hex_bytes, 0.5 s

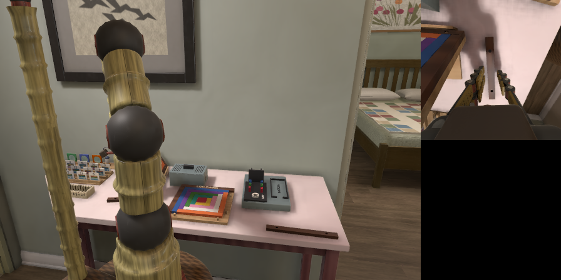R -319 561 995, 0 100 0, 6 0 -100, 32. Base. Camera 596, 0 33 94, 100 1 0

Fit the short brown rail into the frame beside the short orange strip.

7F98018697F8802800E66800800800
